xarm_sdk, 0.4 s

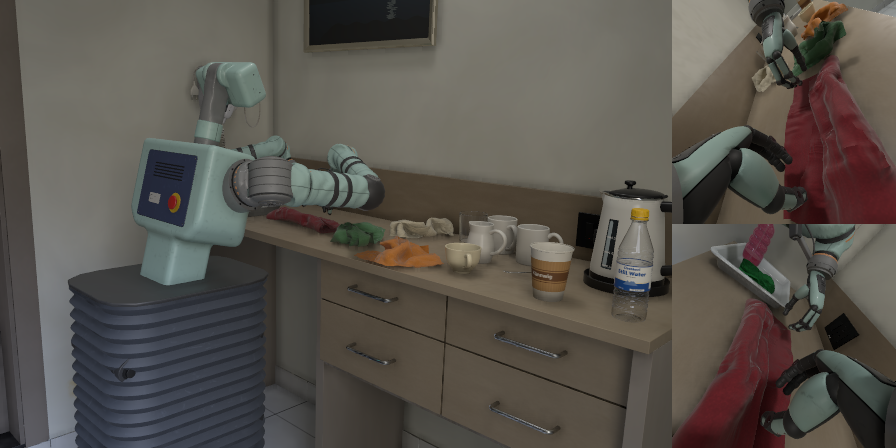R 585 71 898, -5 0 -100, 50 87 -2, 31, tips 12 17 104, 18 61 105, 4 61 105. L 623 259 894, -6 2 -100, -48 88 5, 30, tips 13 -18 104, 18 -60 105, 3 -61 105. Base. Camera -797 -1386 1259, 68 70 -20, 72 -70 2
right.set_servo_cartesian([584.9, 70.8, 897.9, -178.9, -2.5, 150.2])
right.set_gripper_position(328)
right.move_thumb(12.5, 17.4, 104.2)
right.move_index(18.1, 60.8, 105.1)
right.move_middle(3.7, 61.4, 104.8)
left.set_servo_cartesian([622.9, 259.5, 893.6, 177.3, -2.3, -151.4])
left.set_gripper_position(320)
left.move_thumb(12.6, -17.6, 104.4)
left.move_index(17.8, -60.2, 105.2)
left.move_middle(3.5, -60.9, 105.4)
base.move(0.0, 0.0, 0.0)

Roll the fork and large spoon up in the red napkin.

right.set_servo_cartesian([581.6, 65.4, 886.4, -180.5, -1.3, 165.7])
right.set_gripper_position(329)
right.move_thumb(12.6, 17.3, 104.2)
right.move_index(17.7, 60.5, 104.9)
right.move_middle(3.7, 61.3, 104.9)
left.set_servo_cartesian([623.0, 263.3, 884.2, 178.8, -1.1, -167.6])
left.set_gripper_position(323)
left.move_thumb(12.9, -17.8, 104.7)
left.move_index(17.9, -60.2, 105.3)
left.move_middle(3.2, -60.5, 105.3)
base.move(-0.1, 0.0, 0.0)
